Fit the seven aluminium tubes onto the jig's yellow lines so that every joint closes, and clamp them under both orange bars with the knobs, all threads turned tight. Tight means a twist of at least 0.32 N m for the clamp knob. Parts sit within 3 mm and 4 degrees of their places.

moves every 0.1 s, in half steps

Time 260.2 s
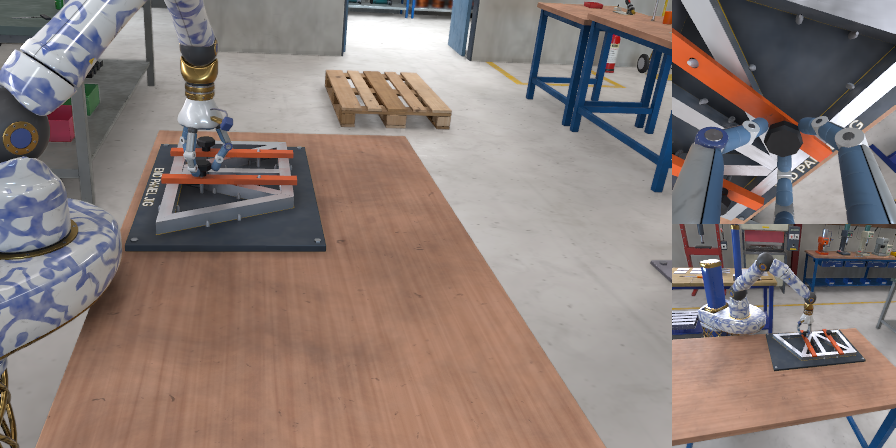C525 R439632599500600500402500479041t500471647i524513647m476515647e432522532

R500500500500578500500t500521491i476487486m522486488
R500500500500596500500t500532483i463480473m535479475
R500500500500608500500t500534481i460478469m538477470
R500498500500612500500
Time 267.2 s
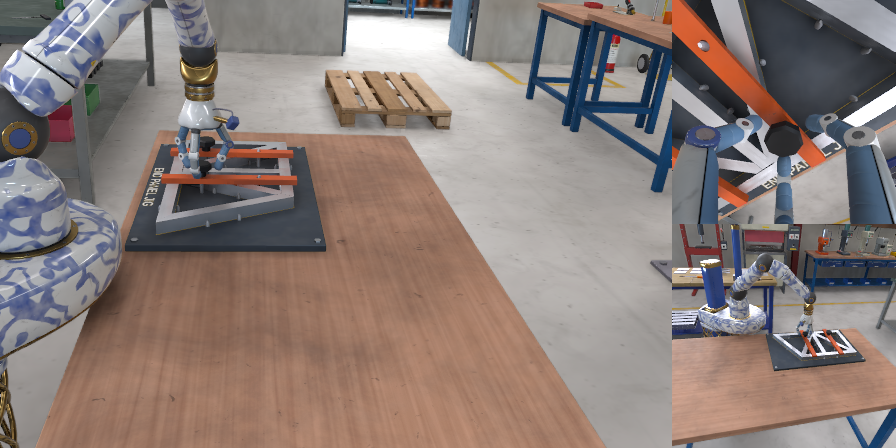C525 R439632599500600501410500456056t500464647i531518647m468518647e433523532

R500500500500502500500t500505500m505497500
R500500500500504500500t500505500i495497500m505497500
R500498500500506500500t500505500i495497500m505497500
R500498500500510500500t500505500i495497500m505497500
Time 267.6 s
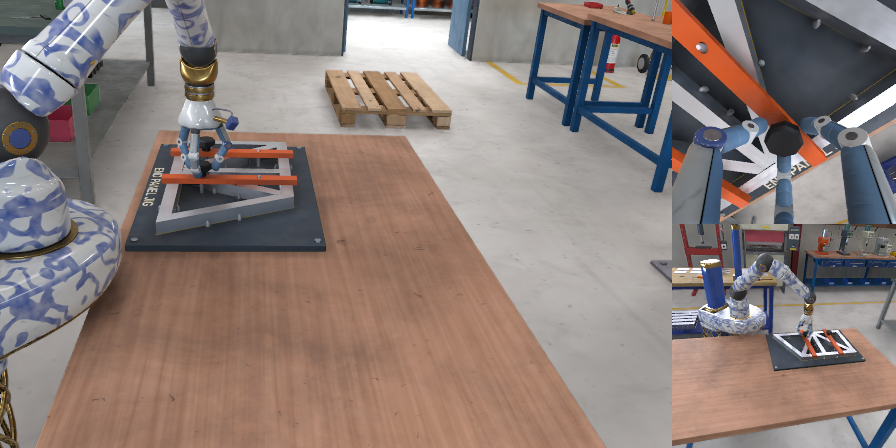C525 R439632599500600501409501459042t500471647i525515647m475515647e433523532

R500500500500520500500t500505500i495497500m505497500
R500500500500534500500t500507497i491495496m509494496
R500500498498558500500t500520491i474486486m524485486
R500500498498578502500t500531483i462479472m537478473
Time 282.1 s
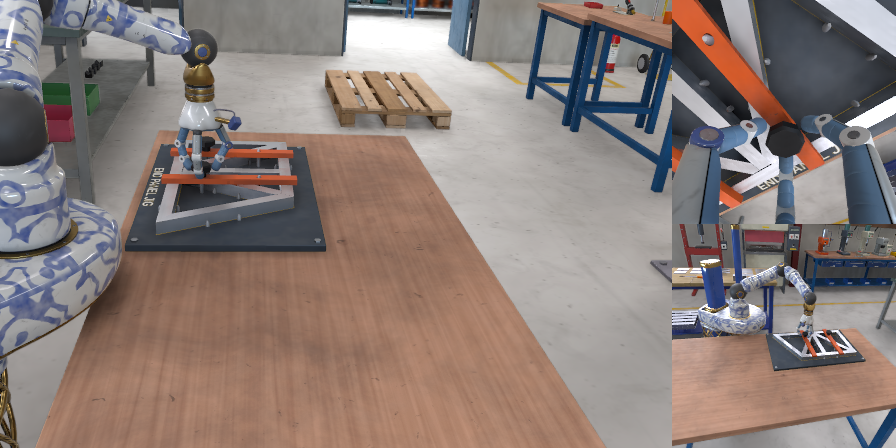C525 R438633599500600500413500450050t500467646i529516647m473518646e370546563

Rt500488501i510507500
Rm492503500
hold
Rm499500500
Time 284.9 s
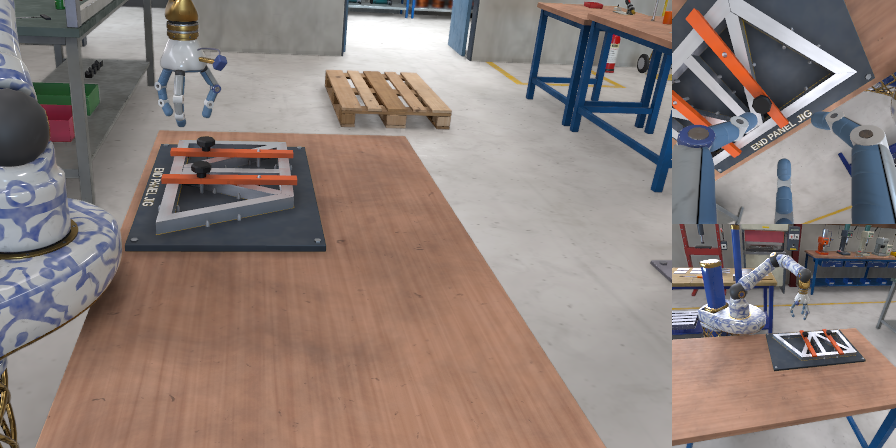C525 R433601588500600500413500451070t500458646i538521647m463522646e360533552

done
